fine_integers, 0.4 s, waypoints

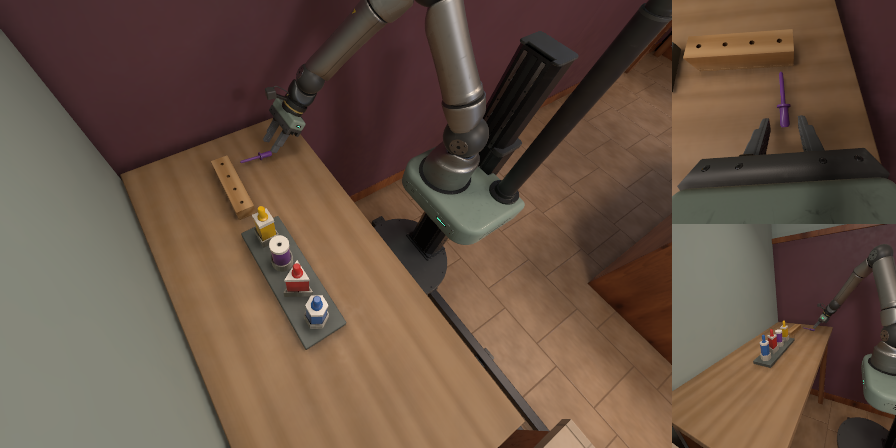R 469 -335 48, 61 -1 -79, -1 -100 0, 39. Base. Camera 731 346 788, -32 -40 -86, -84 54 6
46872,-33544,4803,29656,-160,10167,3945,0,0,0

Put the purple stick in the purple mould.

48703,-33571,2003,29643,-165,10170,3945,0,8,0
